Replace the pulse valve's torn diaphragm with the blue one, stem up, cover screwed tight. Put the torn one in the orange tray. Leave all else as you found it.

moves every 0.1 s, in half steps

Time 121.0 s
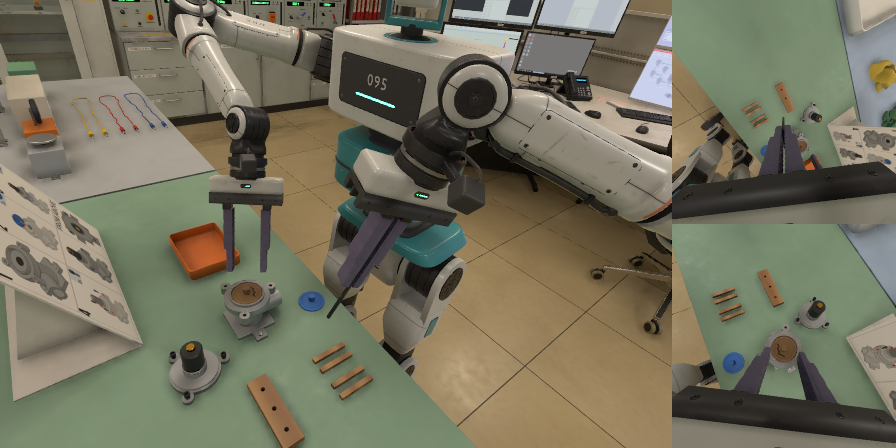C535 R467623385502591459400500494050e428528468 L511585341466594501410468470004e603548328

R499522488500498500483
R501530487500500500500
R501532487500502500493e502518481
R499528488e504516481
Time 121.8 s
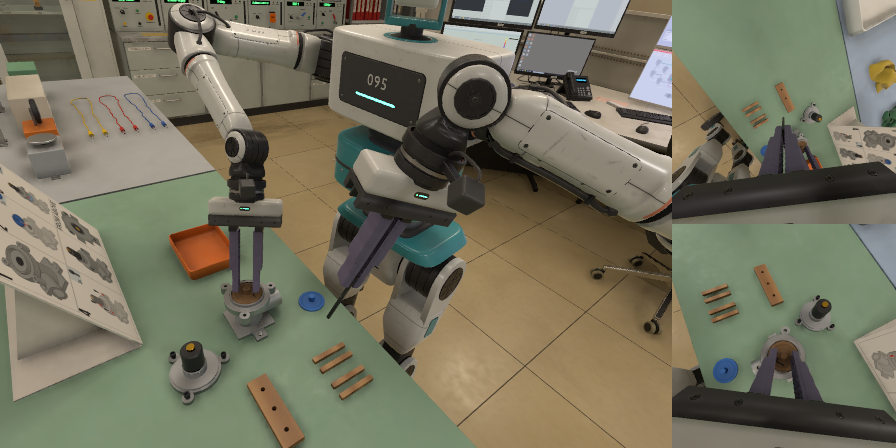C535 R467632380502591459400500494026e429534462 L511585341466594501410468470004e603548328

R500500500500500500474
hold
hold
hold
hold
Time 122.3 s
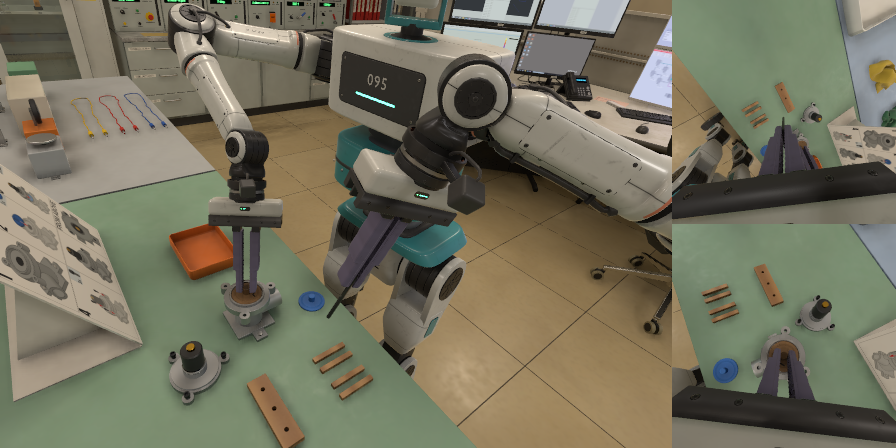C535 R467632380502591459400500494013e429534462 L511585341466594501410468470004e603548328

hold
hold
hold
R500478500
R497458505e500470516
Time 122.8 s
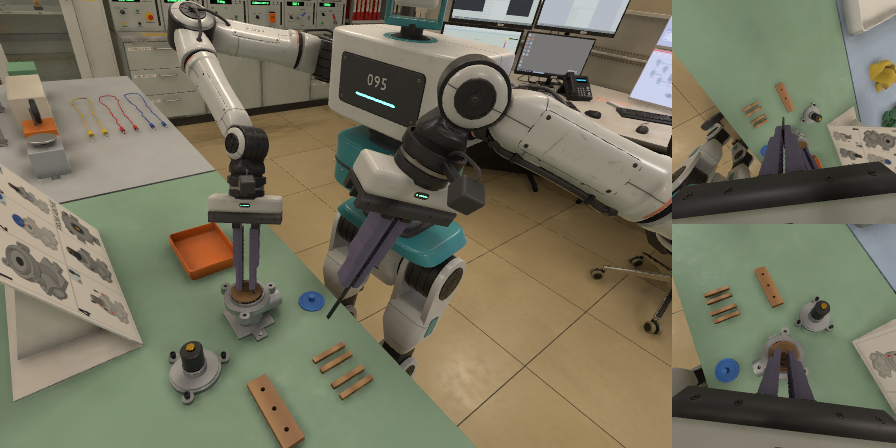C535 R467629380502591459400500494013e429533463 L511585341466594501410468470004e603548328

R477456528500508500500e494468538
R457466555500518500500e486472567
R443482576500524500500e482488584
R437498586502528500500e482498594
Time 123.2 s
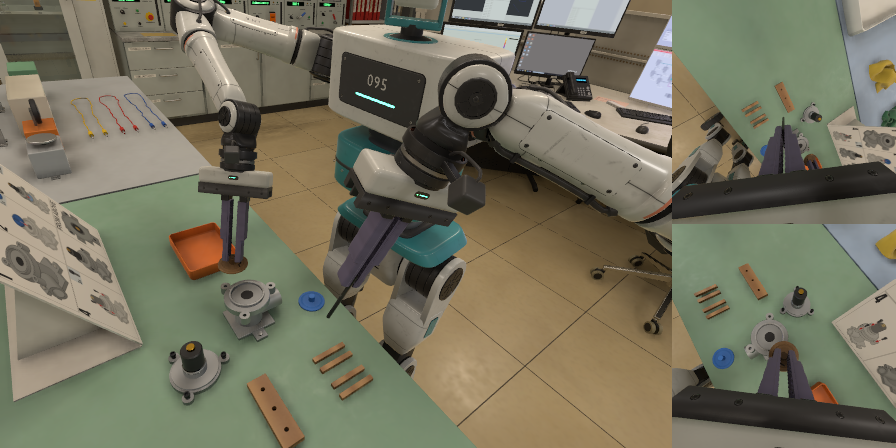C535 R457623393497591459400500508013e426528476 L511585341466594501410468470004e603548328

R434506588502530500500
R434510588502530500500e488532611
R434514588500528500500e495552618
R434522588500528500500e508552609
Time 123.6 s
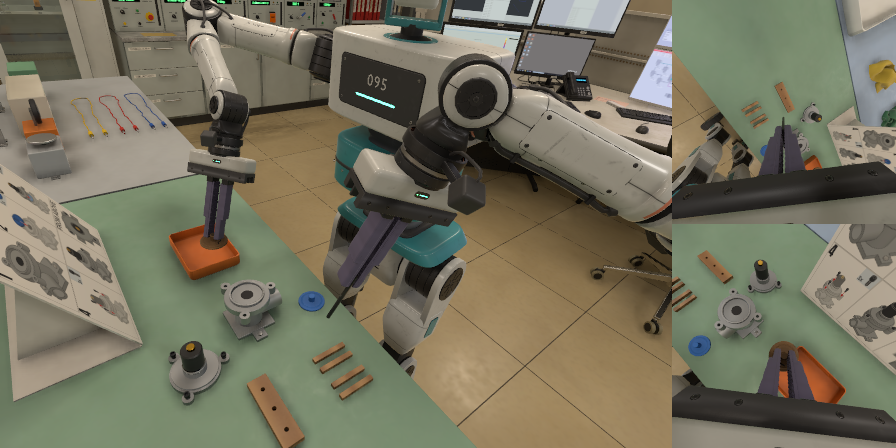C535 R442625413488591460405501530013e424534501 L511585341466594501410468470004e603548328

R439536583502528502500e512542594
R445548574502524502500e517548578
R459546554500518502500
R471534537500512500500
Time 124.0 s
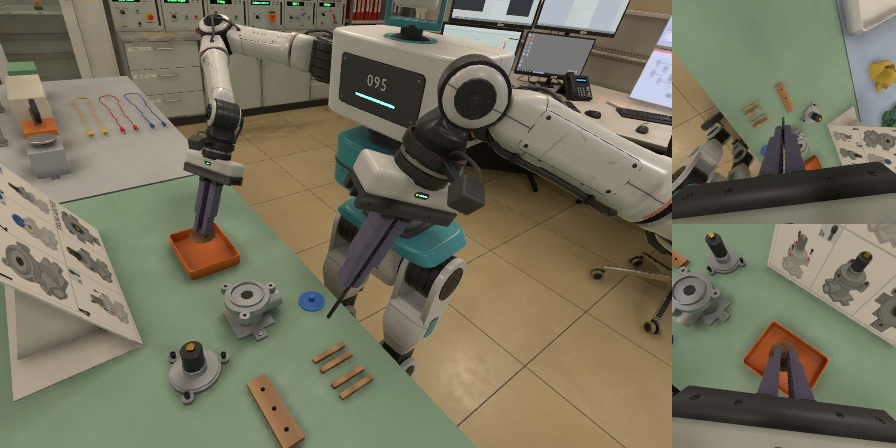C535 R432635427482591463411500545013e427544519 L511585342466594501410468470004e603548328

R485516518500506500500
hold
hold
hold
hold
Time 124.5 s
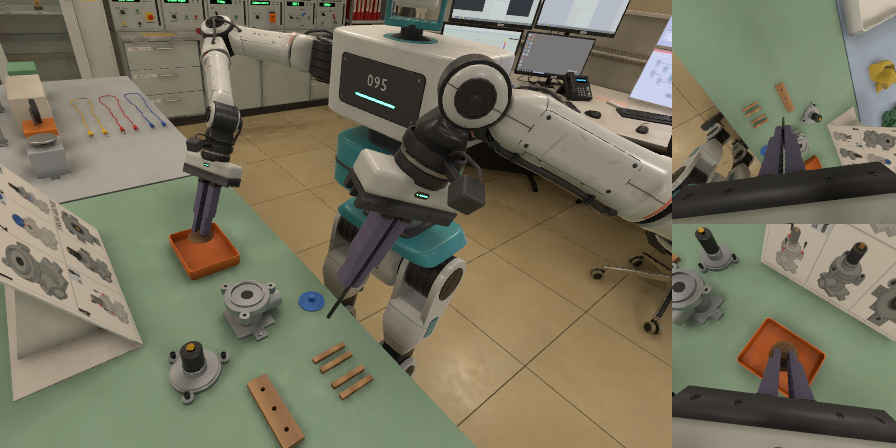C535 R431636429481591464411500547013e428545521 L511585341466594501410468470004e603548328

R500520500
R500540500
R500548502
R500546502e498528492
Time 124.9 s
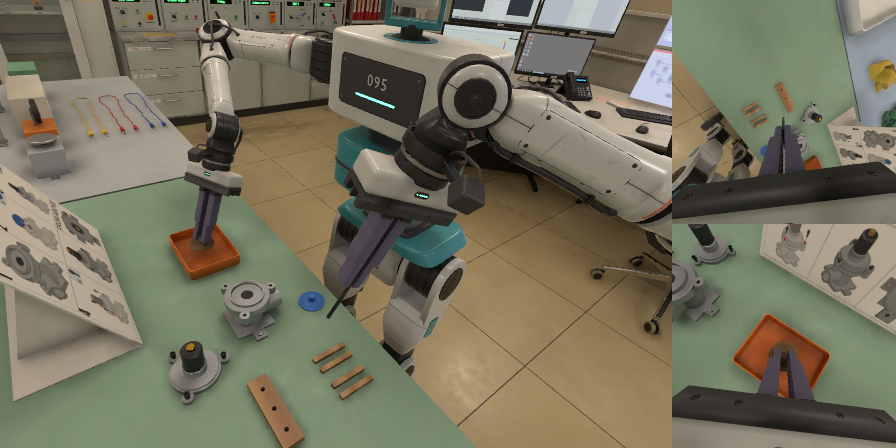C535 R430643429481591464411500547013e427548519 L511585341466594501410468470004e603548328

R502536500e499526494
R500524500
R500512500
hold
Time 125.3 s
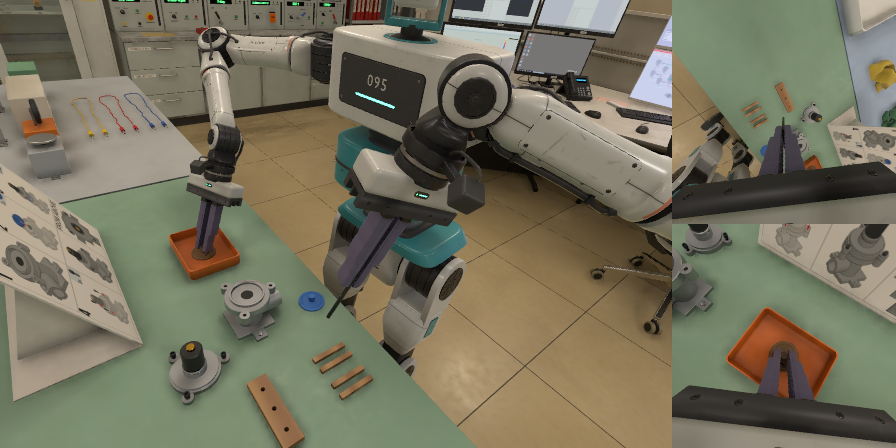C535 R431649429481591463411500546013e427552518 L511585341466594501410468470004e603548328

hold
R500500500500500500515
hold
hold
hold
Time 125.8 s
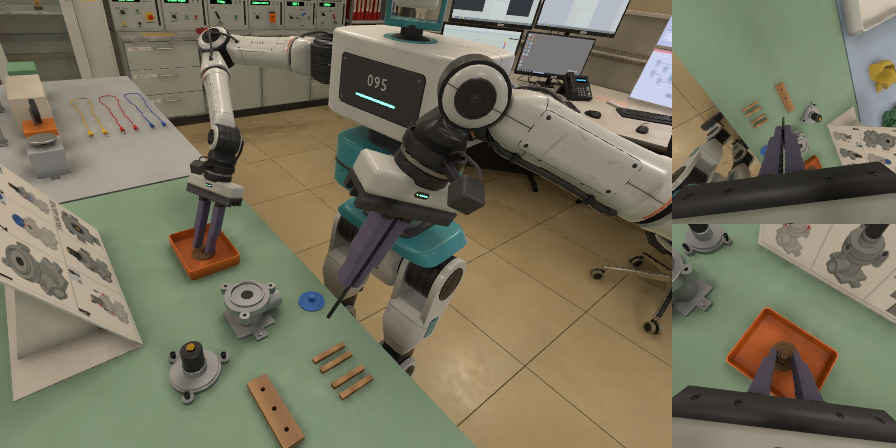C535 R431649429481591463411500546028e427552518 L511585341466594501410468470004e603548328

R500498502
R504480507
R509458514
R521432514500498500500
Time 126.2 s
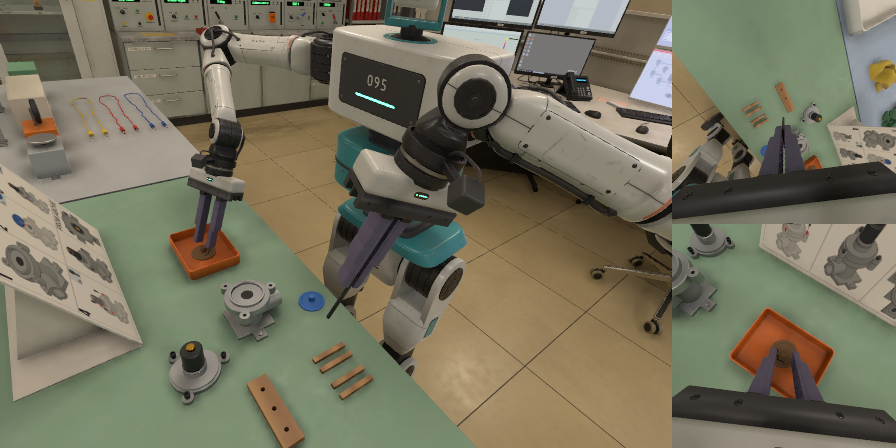C535 R432644430481591463411500546028e428550521 L511585341466594501410468470004e603548328

R533414509502492500500
R541406493502486500500e504468509 Le500500498
R550410477502482500500e495462485
R562420464502478500500
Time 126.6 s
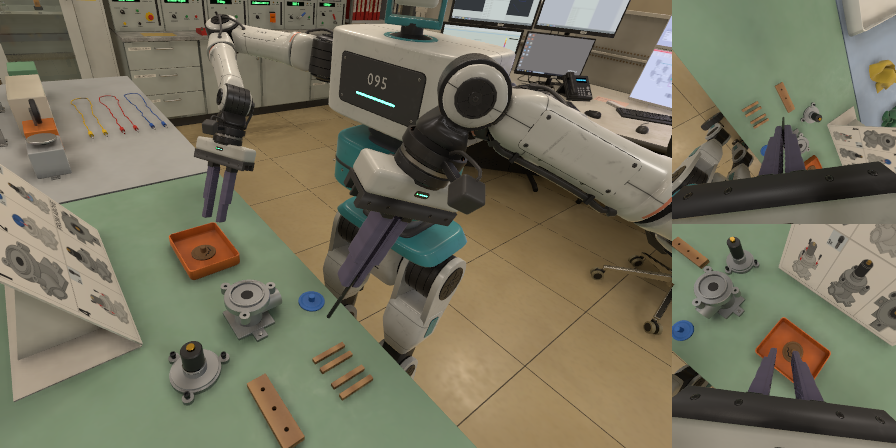C535 R440624429484591462408500538028e429544524 L511585341466594501410468470004e603548328

R573432459502472500500
R584452453502468500500
R593472449504466499500
R597488446502464500500e482470391
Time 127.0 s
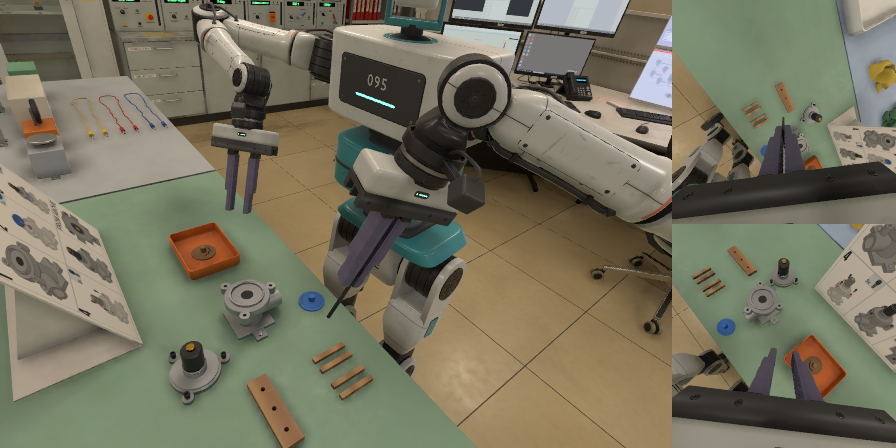C535 R459613419493592462401499516028e424537508 L511585342466594501410468470004e603548328

R597500446502464498500
R597514448500464498500
R593530449500466498500
R584550455500470498500
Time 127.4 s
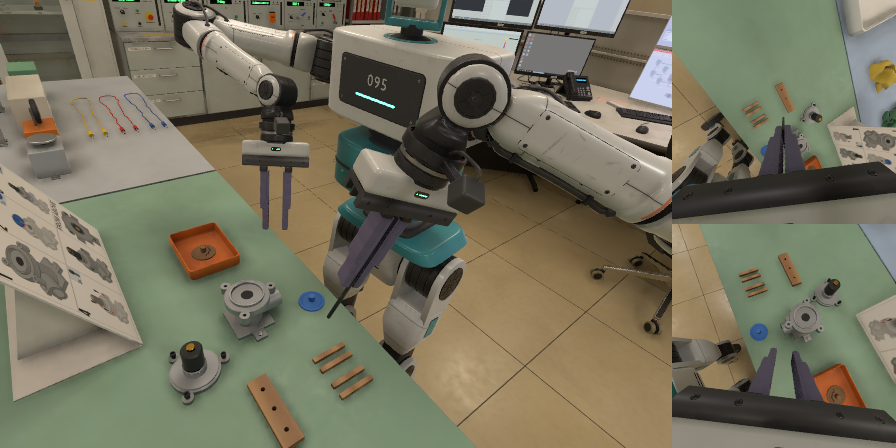C535 R480616408504593462401499489028e423536482 L511585341466594501410468470004e603548328

R571568462500474498512e513542409
R559582469500478498500e514552425
R549584473498480498517e517558437
R536568480498486500500
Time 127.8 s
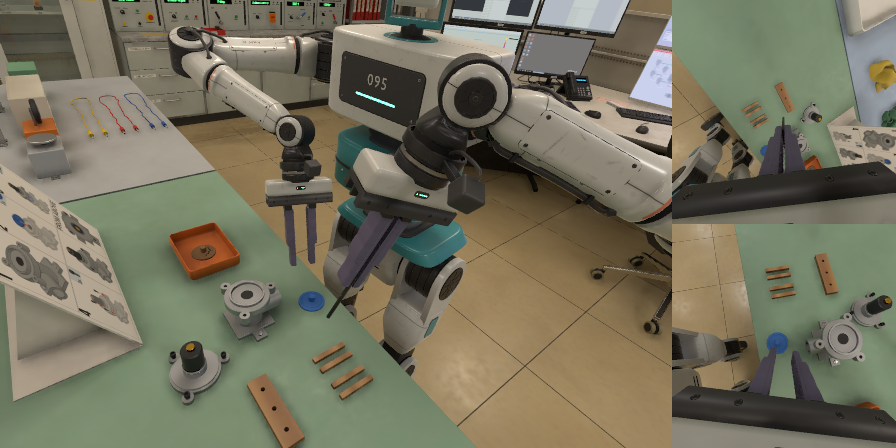C535 R494633400511593464404500471038e427546464 L511585341466594501410468470004e603548328

R522548487498492500500
R511524494
R502508500500498498500
hold
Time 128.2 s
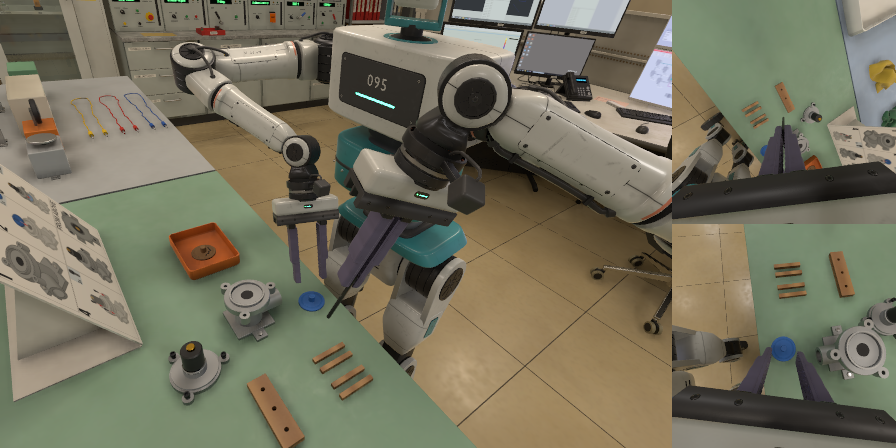C535 R497639398513592464406500467045e429551460 L511585341466594501410468470004e603548328

hold
R501512496500500500494
R504526489500500500487
R505534487
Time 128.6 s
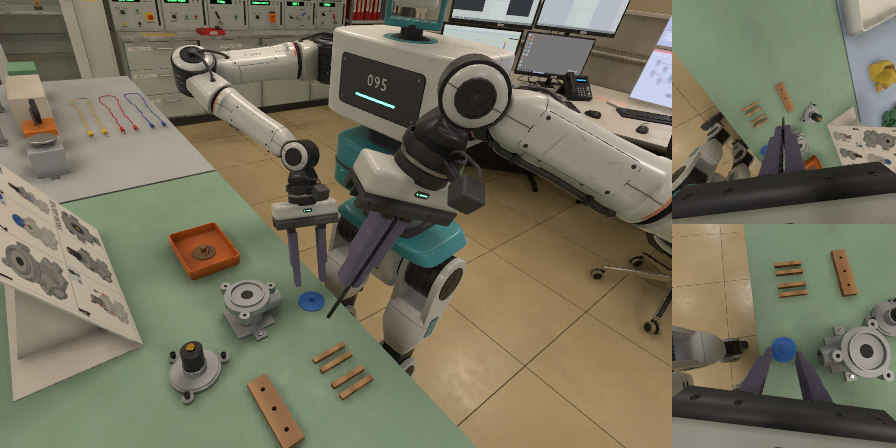C535 R498642397513592464406501467033e429554459 L511585341466594501410468470004e603548328

R506534489500500500493
R504532489
R504526491
R503514493
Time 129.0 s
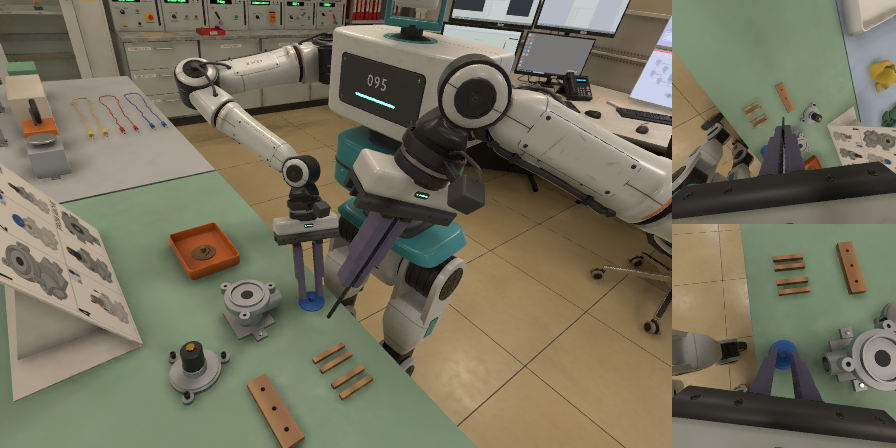C535 R499649395513593464406501467026e431559457 L511585341466594501410468470004e603548328

hold
R500500500
R500500500498500500474
Re501492496
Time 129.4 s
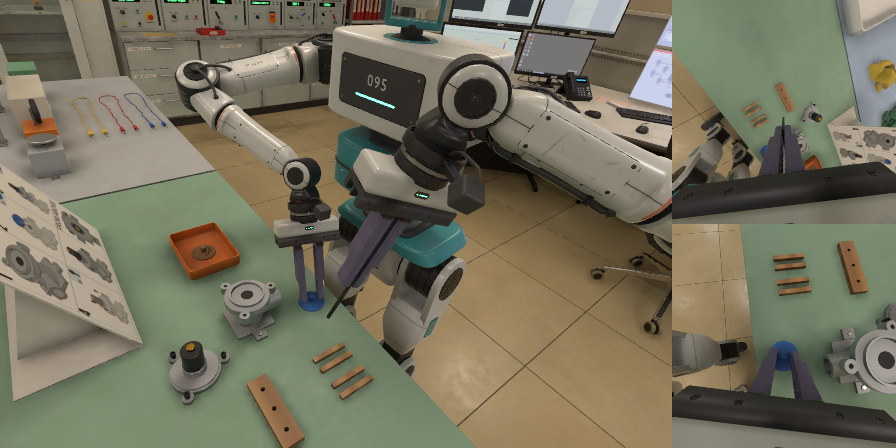C535 R499650394513592464406500467026e431560457 L511585341466594501410468470004e603548328

hold
hold
hold
hold
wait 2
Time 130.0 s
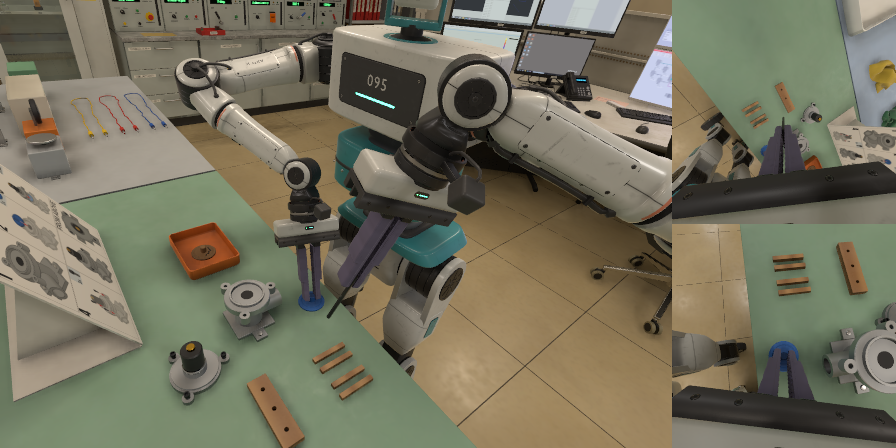C535 R499650394513592464406500467013e431558456 L511585341466594501410468470004e603548328

R500480500
R498456500
R493430497500502502500
R489410494
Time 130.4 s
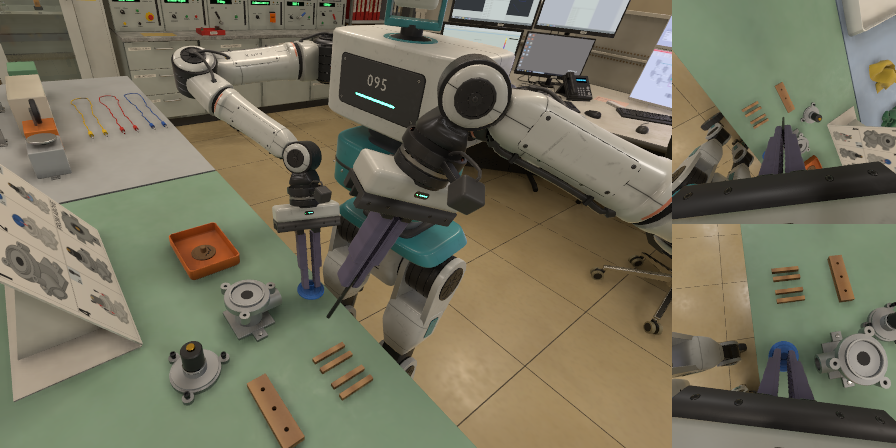C535 R498638394512592463405500468013e430553457 L511585341466594501410468470004e603548328

R477402489502506500500e490426519
R463406482502510500500e491428525
R443422474500514500500e491446533
R425442465500518500500e488464538
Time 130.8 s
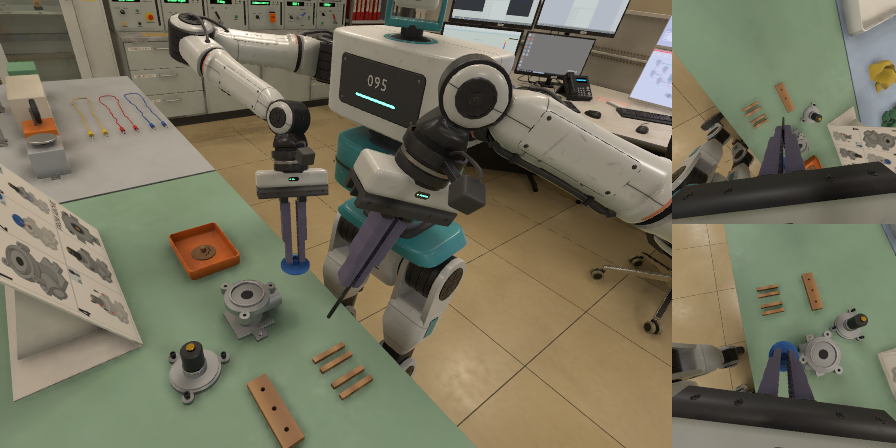C535 R488619390509592463403500476013e428538462 L511585341466594501410468470004e603549328

R413470460500520500500e492482528
R411496458500522500500
R422528464500520500500
R443552474498514500500
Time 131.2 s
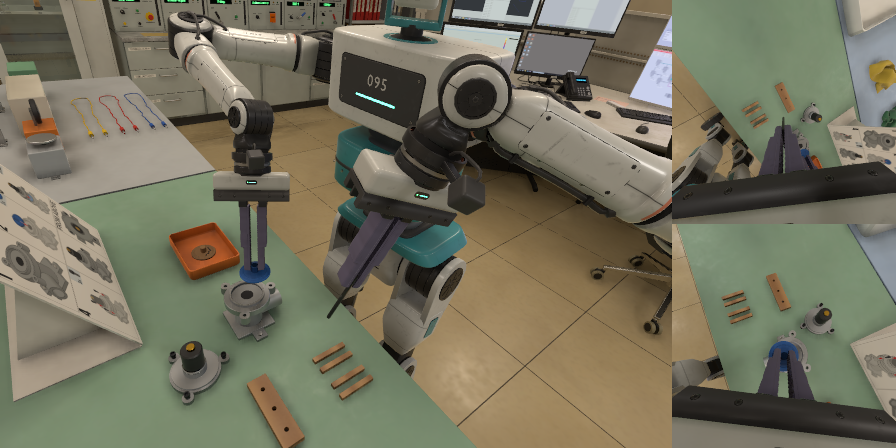C535 R470621381504593463400501491013e427538467 L511585341466594501410468470004e603548328

R468554487498508502500
R489540496
R498522500
hold
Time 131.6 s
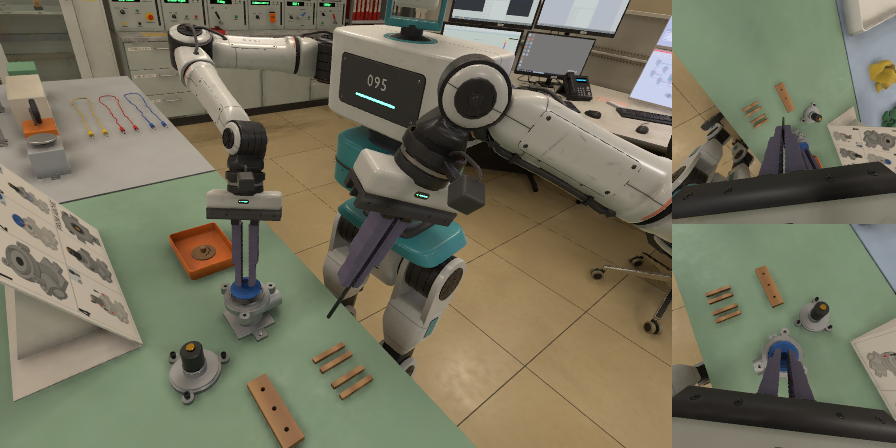C535 R467628380502592462400500493013e426543466 L511585341466594501410468470004e603548328

hold
R502500500
hold
R502506500
R500514500
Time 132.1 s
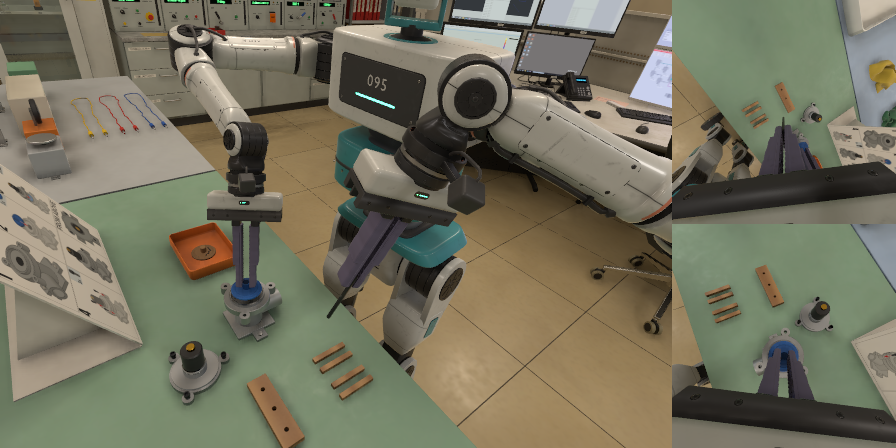C535 R467629380502592462400500493013e426544466 L511585341466594501410468470004e603548328

R500516500
R500512500
R500510500
R500510500
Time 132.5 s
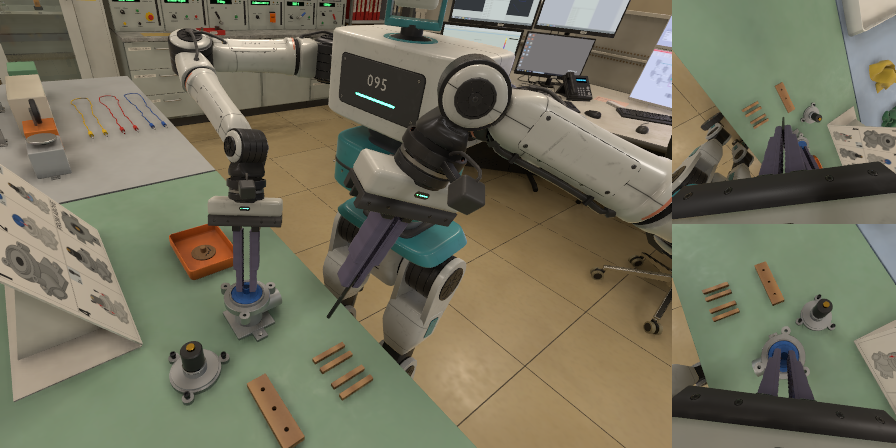C535 R467632380502592462400500493013e426546465 L511585341466594501410468470004e603548328

hold
R500502500
hold
hold
R500502500500500500515
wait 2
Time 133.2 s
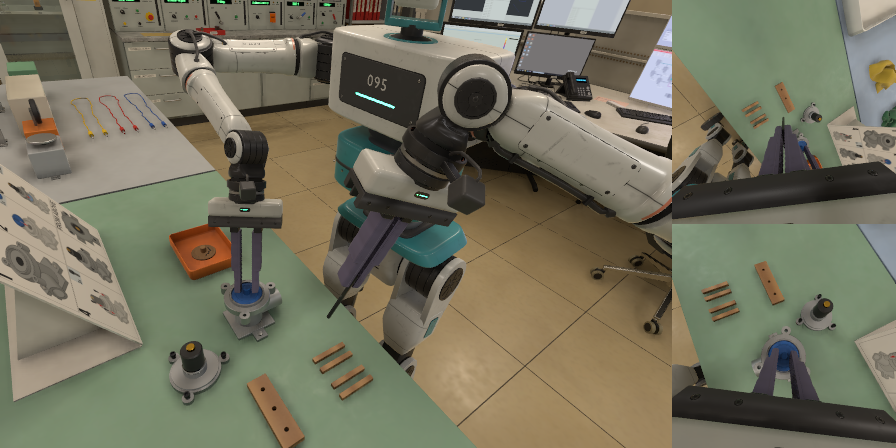C535 R468632380502592462400500493028e426546465 L511585341466594501410468470004e603548328

R500502500
hold
hold
R499490504e499488504
R499470513e497476513 Le504494501
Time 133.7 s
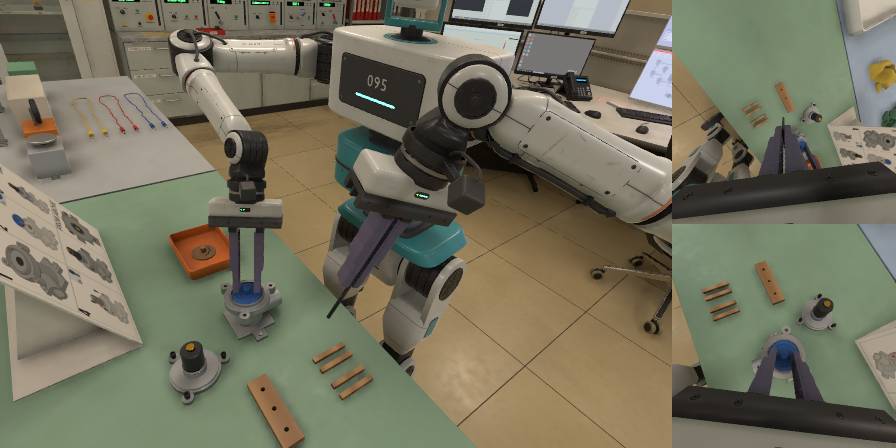C535 R467632380502592462400500493028e426545466 L511585341466594501410468470004e603549328

R490458500500502500500e498474511
R475456471e502478498
R460470439498504498500e508490480
R451490417e515504458
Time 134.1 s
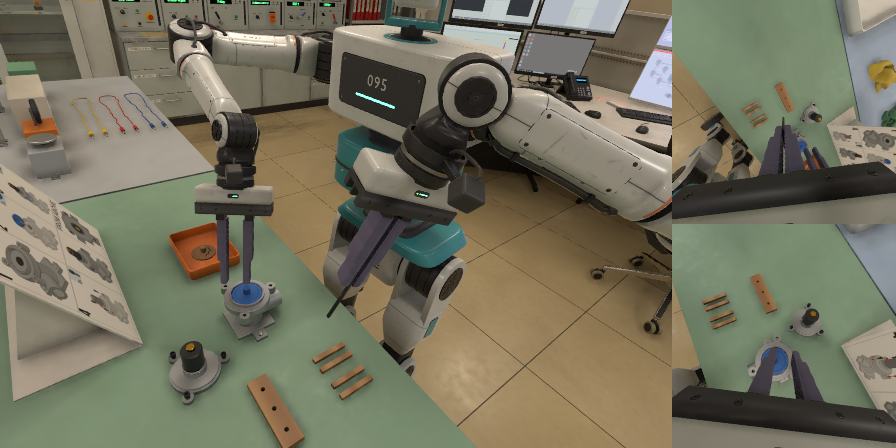C535 R462623375502592461400500495028e427541465 L511585341466594501410468470004e603548328

R452510410498504500500e521516446
R454522412496504501500
R459530427496504501540
R472528449496504501540
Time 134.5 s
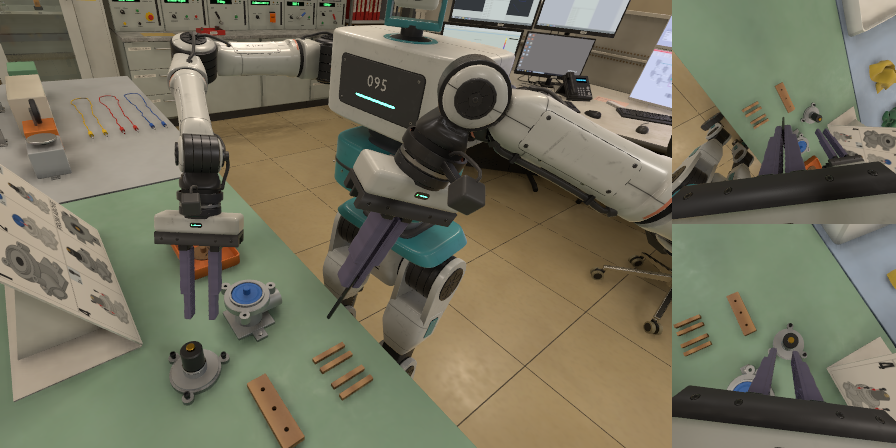C535 R452627356501592460400500498028e432546453 L511585341466594501410468470004e603548328

R486522472496502501540
R494510489498500500540
R498502498500500502540
R500500500500500502532
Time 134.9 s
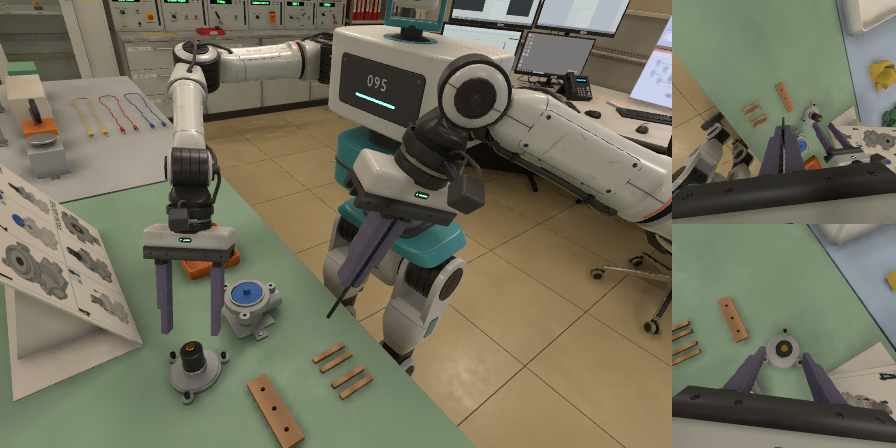C535 R450630353501591459400500498068e433549451 L511585341466594501410468470004e603548328

hold
hold
hold
hold
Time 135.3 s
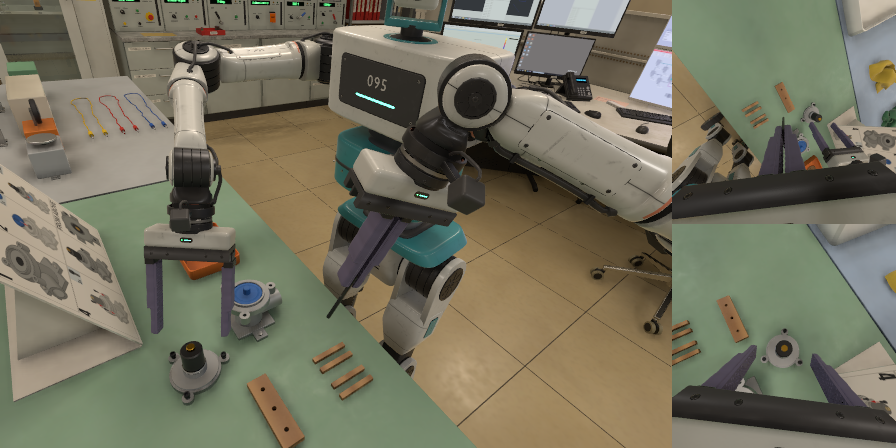C535 R450630353500591459400500498100e433549451 L511585341466594501410468470004e603548328

hold
R501514494500500500485
R499528488500500500465
R500538484
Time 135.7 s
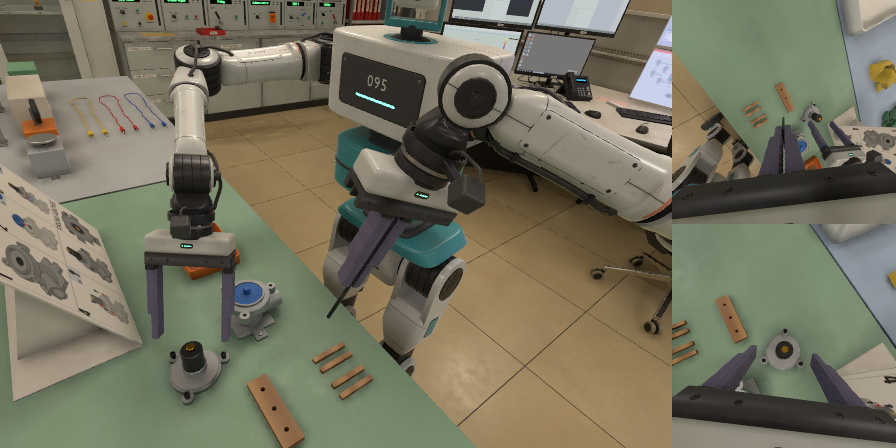C535 R450633351500591459400500498099e434551449 L511585341466594501410468470004e603548328

R500538482498500500460
R500536484498500500473
R499530486
R500516492
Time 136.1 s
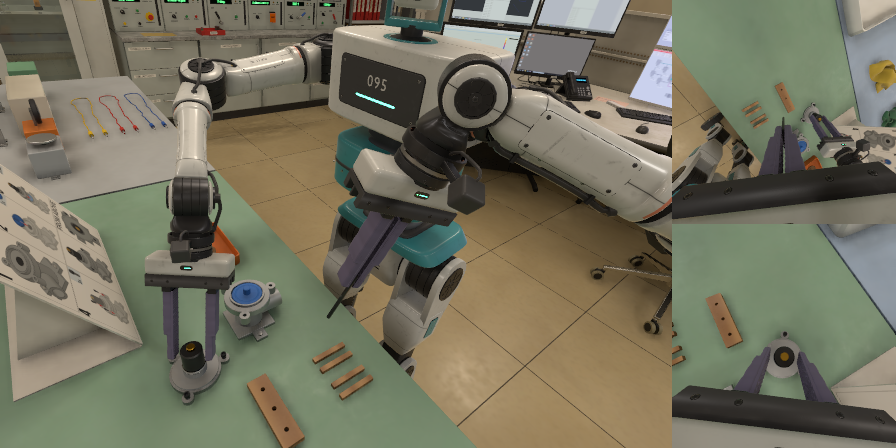C535 R450641348501591459400500498050e437556446 L511585341466594501410468470004e603548328

R500504498
R498500500500500500500
R500500500500500500460
R500500500500500500460
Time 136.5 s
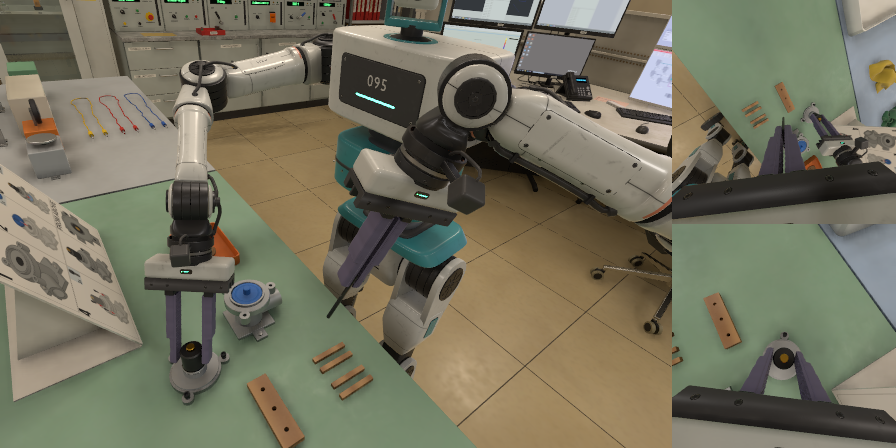C535 R450641347501591459400500498035e438556446 L511585341466594501410468470004e603548328

R500500500500500500465
hold
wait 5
R500480500
R500456500
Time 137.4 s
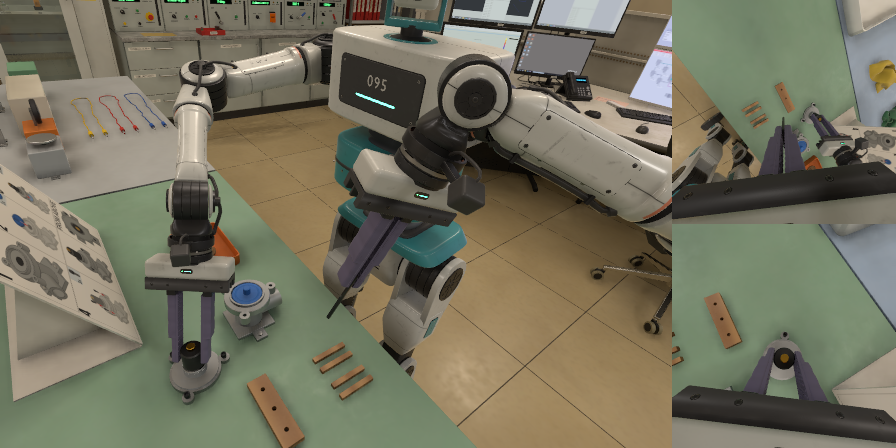C535 R450640348501591459400500498035e437556446 L511585341466594501410468470004e603548328

R500424498
R500404502
R509398512
R517410529
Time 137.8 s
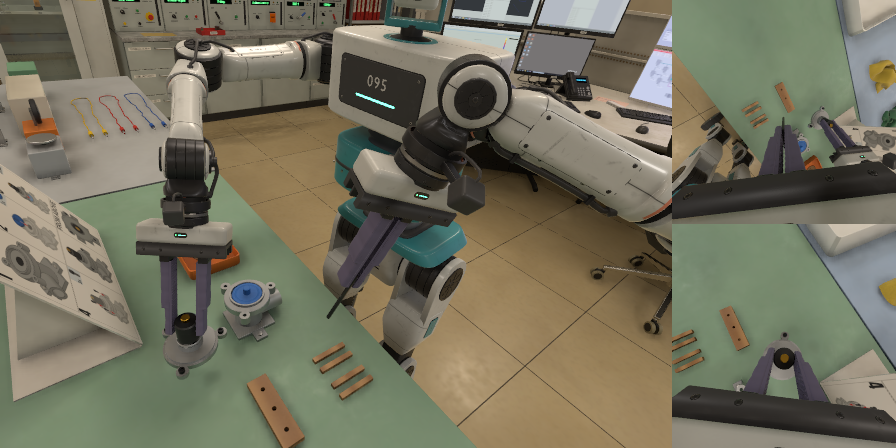C535 R451622349500591459400500498035e435546449 L511585341466594501410468470004e603548328

R531444555500496500500e477454544
R544478578
R551496591500496498500
R551500591502496498500
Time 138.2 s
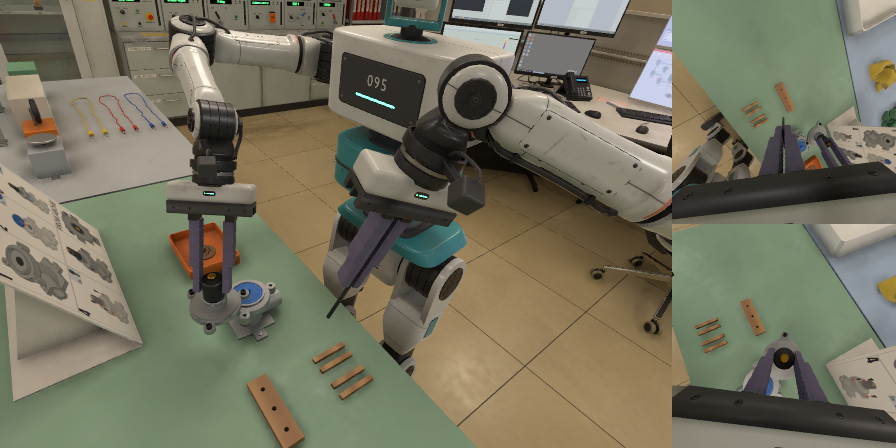C535 R459614364501591458400500496035e429538460 L511585341466594501410468470004e603548328

R545504582502496500500
R538510569502496500500
R524522542
R509528514e498512500
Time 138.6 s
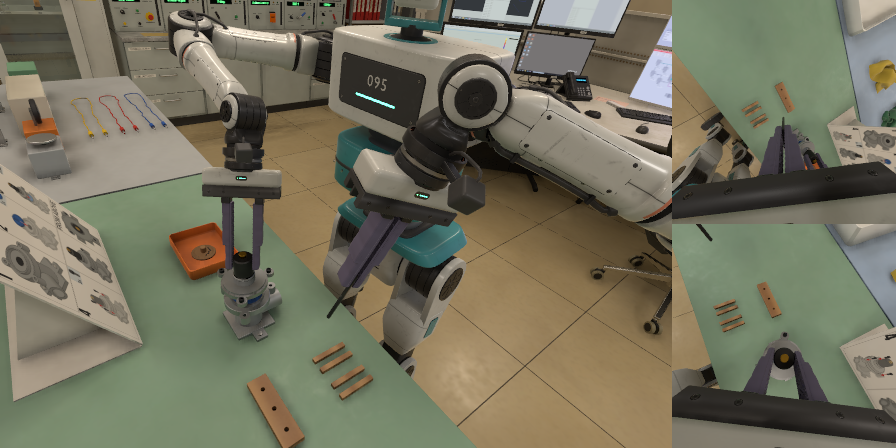C535 R467617379502591459400500494035e426538468 L511585341466594501410468470004e603548328

R502520502e501504496
hold
hold
hold
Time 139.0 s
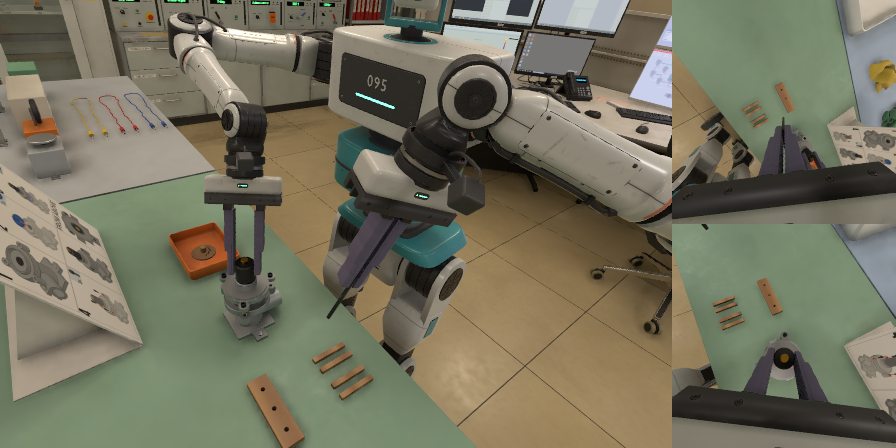C535 R468619379503591459400500494035e426539467 L511585341466594501410468470004e603548328

hold
R500506500
R500516502
R502516502
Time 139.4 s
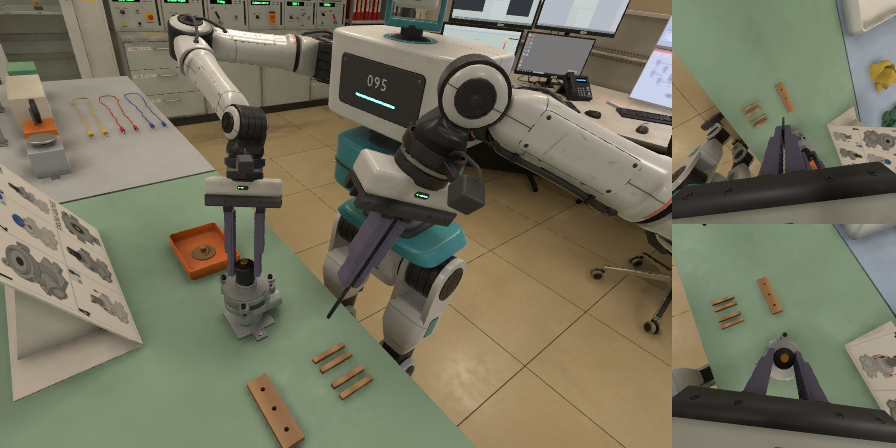C535 R467621379503591459400500494035e426540467 L511585341466594501410468470004e603548328

R500512500
R500510500
R500508500
R500504500
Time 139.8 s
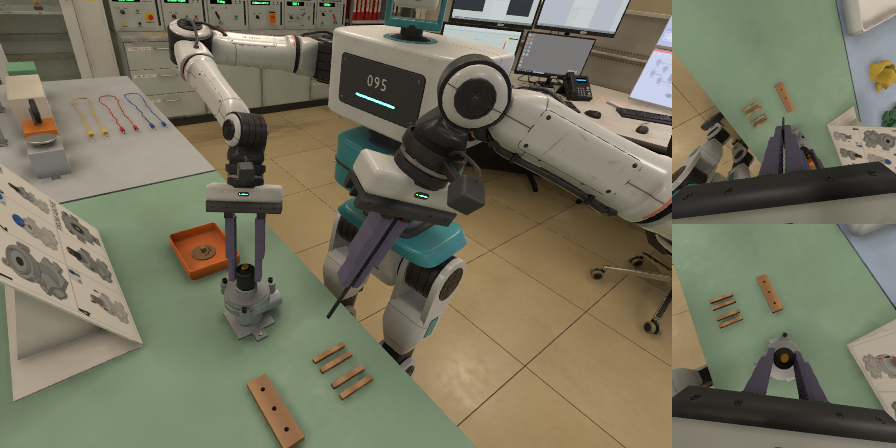C535 R468624379503591459400500494035e426541467 L511585341466594501410468470004e603548328

hold
R500500502
hold
R500502502500500500525
hold
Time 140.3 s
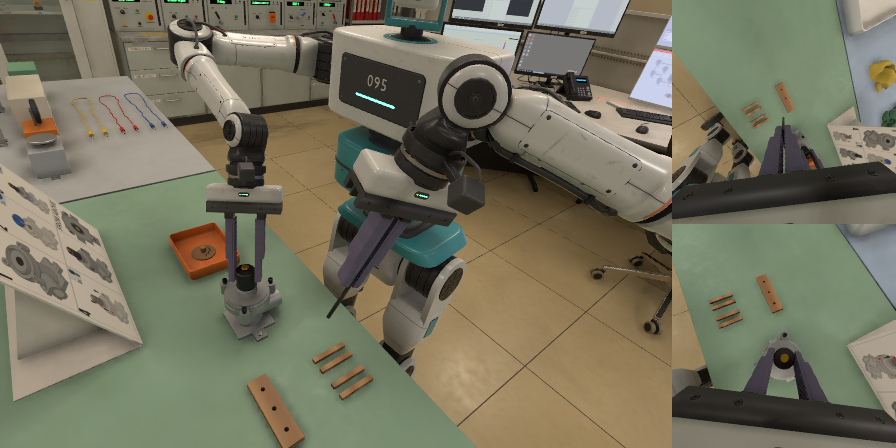C535 R468624379503591459400500494035e426541467 L511585341466594501410468470004e603548328

hold
hold
hold
hold
R500498500
